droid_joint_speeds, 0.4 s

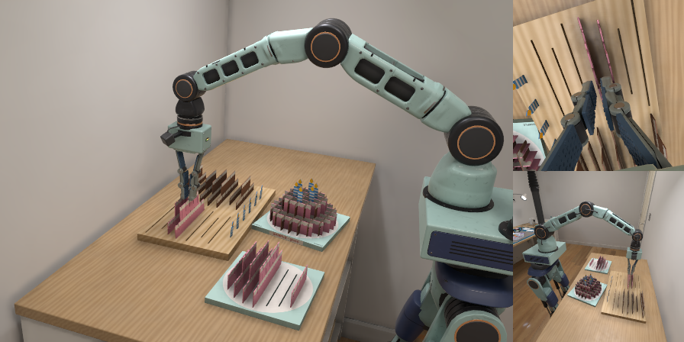R joints -2 58 -6 60 6 62 -91, 678 -8 113, 0 0 -100, 100 -4 0, 10. Torso joints 432. Base. Camera 206 1111 669, 23 -90 -37, -96 -28 6

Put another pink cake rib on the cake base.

[0.00, 0.02, 0.01, 0.05, 0.00, -0.07, 0.00, 0.93, 0.000, 0.000, 0.000, 0.000]
